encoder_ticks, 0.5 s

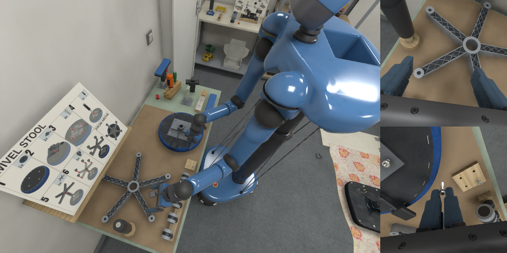R joints -47 3 98 7 -84 -15, 364 129 116, 12 31 -94, -89 46 3, 9. L joints 47 4 111 22 -81 148, 470 513 225, 63 13 -76, 21 -98 0, 94. Torso joints 714. Base. Camera 310 678 1129, 7 -57 -82, -97 -22 7
1511,2086,3167,2125,1096,1877,9,2584,2092,3305,2299,1132,3732,94,714,0,0,2048

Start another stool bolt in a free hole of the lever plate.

1680,1947,3362,2080,1046,1979,0,2583,2092,3306,2298,1132,3732,94,714,0,0,2048
